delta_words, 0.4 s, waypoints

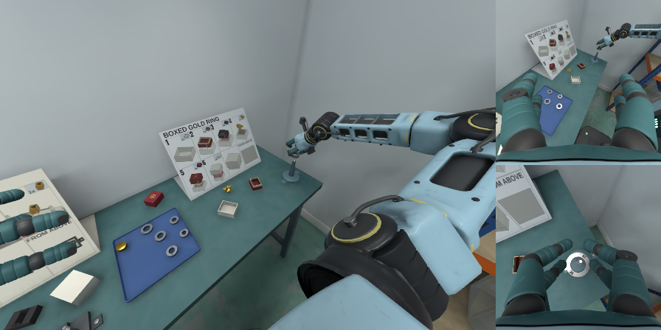R 207 401 608, -17 78 60, 96 0 27, 14, tips 19 -15 129, 19 15 129, -19 25 131, -19 -26 131. L -255 173 109, 42 40 81, 91 -17 -39, 112, tips 19 66 131, 19 -66 131, -19 -66 131, -19 66 131. Base. Camera 563, 0 63 78, 100 0 0

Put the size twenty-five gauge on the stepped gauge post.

R right 3 down 70 away 5 open 1t500500500i500500500m500491498r500509498 L right 0 tipaway 0
